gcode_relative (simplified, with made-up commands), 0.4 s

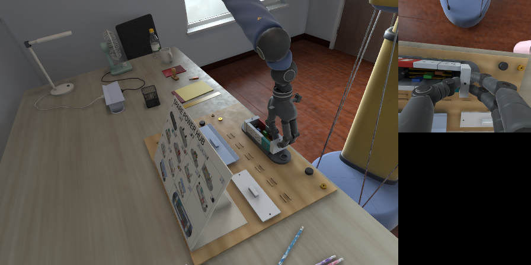R 624 -169 94, 3 7 -100, 22 97 8, 14, tips 0 -18 176, 15 19 178, -15 18 178. Camera 1191 188 707, -41 -64 -65, -77 62 -13

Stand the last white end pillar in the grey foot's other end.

G91 G1 X0.2 Y-0.3 Z-13.5 A0.0 B0.0 C0.0 S0.1
